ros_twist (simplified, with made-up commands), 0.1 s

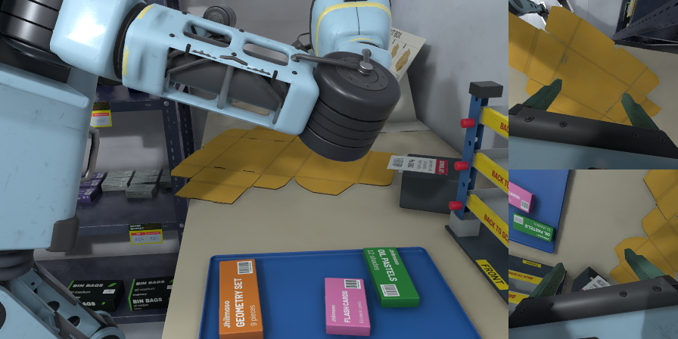R 493 -236 201, 0 -1 -100, 0 100 -1, 110. L 511 198 142, -1 -2 -100, 61 79 -3, 110. Base. Camera -72 -806 454, 50 77 -40, 82 -56 -5

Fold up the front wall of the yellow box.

right_twist: {linear: {x: 0.000, y: 0.000, z: 0.000}, angular: {x: 0.00, y: 0.00, z: 0.00}}
right_gripper: {position: 0.110}
left_twist: {linear: {x: -0.041, y: 0.053, z: -0.038}, angular: {x: -0.04, y: -0.04, z: -1.04}}
left_gripper: {position: 0.110}
cmd_vel: {linear: {x: 0.000, y: 0.000}, angular: {z: 0.00}}
